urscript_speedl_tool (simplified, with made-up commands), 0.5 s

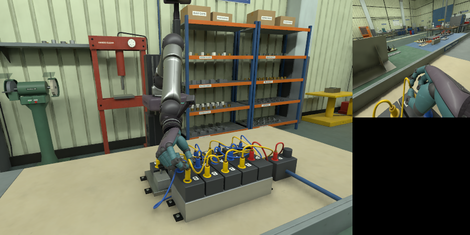R 25 254 431, 51 70 -50, -59 -14 -80, 0, tips 18 36 106, 22 55 108, 6 43 68, -10 40 60, -21 40 54. Base. Camera 1212, -1 25 97, 100 3 0

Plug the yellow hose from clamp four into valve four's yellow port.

speedl(in_tool([-0.021, -0.007, 0.021, 0.00, 0.00, 0.00]), a=5)
rq_move(255)
set_thumb([-0.001, -0.011, 0.005])
set_index([-0.001, 0.008, 0.006])
set_middle([0.000, 0.001, -0.001])
set_ring([0.000, 0.003, -0.002])
set_little([-0.002, 0.002, -0.002])
set_base([0.000, 0.000, 0.000])
